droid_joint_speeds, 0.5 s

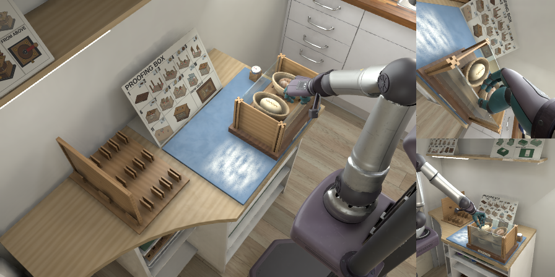R joints 51 10 10 127 -115 -17 56, 398 -243 234, 4 -39 -92, 96 26 -6, 23, tips 15 28 124, 23 65 125, 6 66 125, -10 40 66, -22 39 60. Torso joints 813. Base. Camera 31 630 1283, 39 -42 -82, -74 -67 -1

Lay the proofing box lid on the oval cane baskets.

[0.01, 0.01, -0.01, -0.02, -0.02, -0.02, 0.01, 0.77, 0.000, 0.000, 0.000, 0.000, 0.000, 0.000, 0.000, 0.000, 0.000, 0.000, 0.000, 0.000, 0.000, 0.000, 0.000, 0.000, 0.024, 0.214, -0.007]
